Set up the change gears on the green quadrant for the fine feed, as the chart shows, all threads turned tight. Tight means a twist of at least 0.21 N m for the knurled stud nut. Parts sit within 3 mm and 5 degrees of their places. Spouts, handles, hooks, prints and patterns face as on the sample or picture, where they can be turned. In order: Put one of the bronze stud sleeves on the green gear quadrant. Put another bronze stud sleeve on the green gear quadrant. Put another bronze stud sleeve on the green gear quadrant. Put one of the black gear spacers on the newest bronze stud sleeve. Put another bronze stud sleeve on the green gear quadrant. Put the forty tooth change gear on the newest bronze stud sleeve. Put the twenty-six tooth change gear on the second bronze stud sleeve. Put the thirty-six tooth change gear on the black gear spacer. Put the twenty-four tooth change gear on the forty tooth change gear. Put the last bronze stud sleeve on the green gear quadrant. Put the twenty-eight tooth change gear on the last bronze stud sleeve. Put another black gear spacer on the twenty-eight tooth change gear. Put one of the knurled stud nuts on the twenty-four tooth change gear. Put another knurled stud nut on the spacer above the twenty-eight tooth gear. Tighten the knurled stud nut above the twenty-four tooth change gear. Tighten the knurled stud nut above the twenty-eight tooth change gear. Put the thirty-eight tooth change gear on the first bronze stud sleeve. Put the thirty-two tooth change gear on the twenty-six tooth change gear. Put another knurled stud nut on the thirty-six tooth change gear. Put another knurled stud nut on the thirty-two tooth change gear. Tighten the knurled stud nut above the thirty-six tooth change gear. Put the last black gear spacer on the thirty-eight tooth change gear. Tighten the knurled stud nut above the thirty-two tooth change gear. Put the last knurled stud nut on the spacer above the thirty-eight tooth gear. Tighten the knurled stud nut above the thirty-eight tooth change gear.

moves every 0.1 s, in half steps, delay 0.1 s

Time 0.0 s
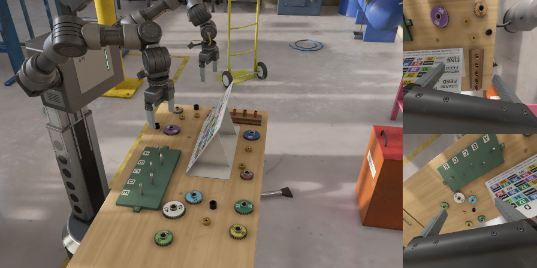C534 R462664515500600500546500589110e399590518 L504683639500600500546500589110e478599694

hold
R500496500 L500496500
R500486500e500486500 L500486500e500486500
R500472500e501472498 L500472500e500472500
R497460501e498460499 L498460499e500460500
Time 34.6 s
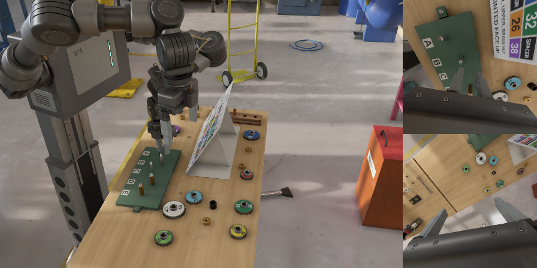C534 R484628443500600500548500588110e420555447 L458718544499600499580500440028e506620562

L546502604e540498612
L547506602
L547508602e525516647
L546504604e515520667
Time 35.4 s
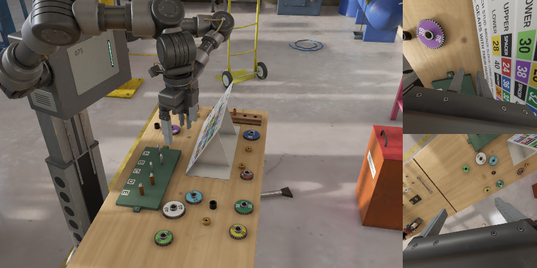C534 R485628443500600500548500588110e420555447 L478718589499600500580500440028e516620624

L540472603
L542472604
L540474599
L535478591
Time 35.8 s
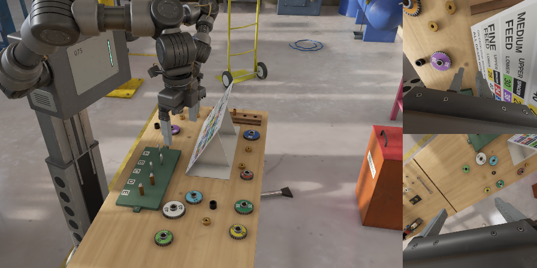C534 R484628443500600500548500588110e421555447 L487712611499600499580500440028e501616660

L526486571
L517494548
L510498524
hold
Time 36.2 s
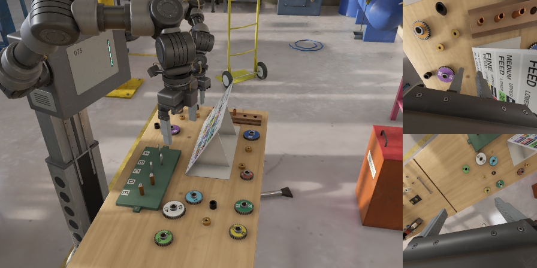C534 R484628443500600500548500588110e421555447 L491709625499600499580500440028e486614678

hold
L501500498
B500500501
B500500511
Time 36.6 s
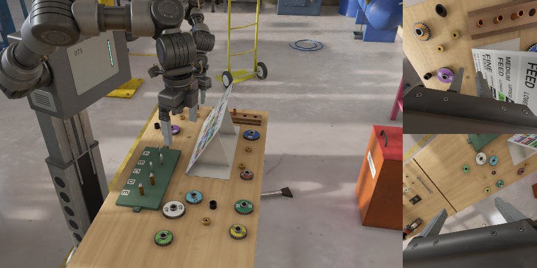C534 R484628443500600500548500588110e421555447 L492709625499600500580500440028e485614679

B500500528
R503500504 L498500504 B500500546
B500500555
B500500554
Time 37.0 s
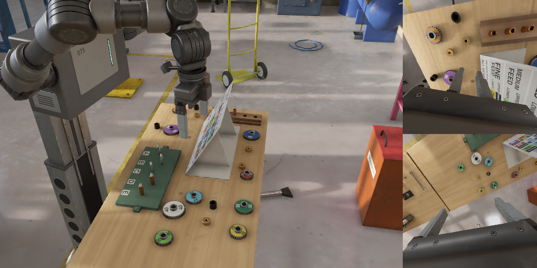C534 R495628453500600500540500592110e429555450 L485709635499600500585500448028e475614687

B500500545
B500500527
hold
R496502486 L500496491
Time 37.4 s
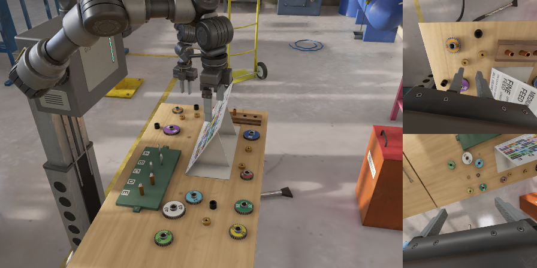C534 R506628469500600499529501596110e443555459 L475709648500600499591500458028e457614699

hold
hold
L501502503
hold
